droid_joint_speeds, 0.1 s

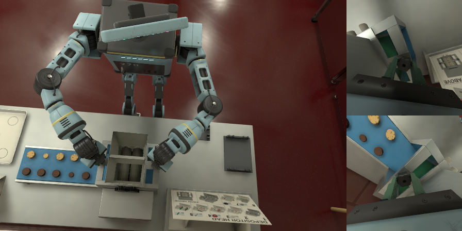R joints 127 20 -120 70 -62 69 164, 598 -136 268, 0 12 -99, -84 54 6, 35. L joints 105 23 -79 69 -92 92 -169, 597 135 268, -2 -12 -99, 57 82 -11, 35. Torso joints 456. Base. Camera 887 139 1506, -41 4 -91, -6 100 7

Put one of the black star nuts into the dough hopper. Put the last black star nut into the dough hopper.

[-0.03, 0.01, 0.03, -0.01, -0.03, -0.03, -0.16, 0.57, -0.01, 0.03, 0.00, 0.06, -0.03, -0.04, 0.16, 0.56, 0.000, 0.000, 0.000, 0.00]
